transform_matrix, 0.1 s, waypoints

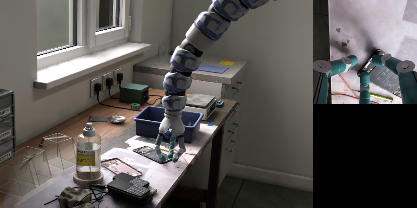R 666 -427 22, 1 0 -100, 94 -35 1, 29, tips 0 -23 146, 20 11 146, -19 11 146. Camera 218 1048 663, 31 -91 -28, -94 -34 6
matrix: 0.350 0.937 0.012 0.666 0.937 -0.350 -0.003 -0.427 0.001 0.012 -1.000 0.022; gripper: 0.029; thumb: 0.000 -0.023 0.146; index: 0.020 0.011 0.146; middle: -0.019 0.011 0.146

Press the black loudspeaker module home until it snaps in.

matrix: 0.430 0.903 0.002 0.667 0.903 -0.430 0.003 -0.425 0.004 0.001 -1.000 0.027; gripper: 0.031; index: 0.021 0.011 0.147; middle: -0.020 0.012 0.147
